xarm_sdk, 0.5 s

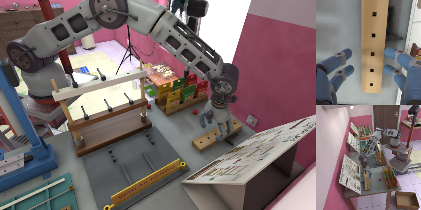R 1013 63 55, 7 14 -99, 80 -60 -3, 57, tips 18 -36 147, 18 37 146, -18 37 146, -18 -37 146. Base. Camera 946 -459 572, -24 73 -64, 95 32 1
arm.set_servo_cartesian([1013.5, 63.3, 55.1, -178.5, -8.9, 53.0])
arm.set_gripper_position(386)
arm.move_thumb(18.0, -36.4, 146.6)
arm.move_index(18.4, 36.8, 146.3)
arm.move_middle(-18.4, 36.8, 146.4)
arm.move_ring(-18.4, -36.7, 146.4)
base.move(0.0, 0.0, 0.0)

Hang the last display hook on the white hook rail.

arm.set_servo_cartesian([1019.4, 57.1, 49.4, -179.9, -12.0, 50.4])
arm.move_thumb(18.0, -36.6, 146.6)
arm.move_index(18.4, 37.0, 146.3)
arm.move_middle(-18.4, 37.0, 146.5)
arm.move_ring(-18.4, -37.0, 146.5)
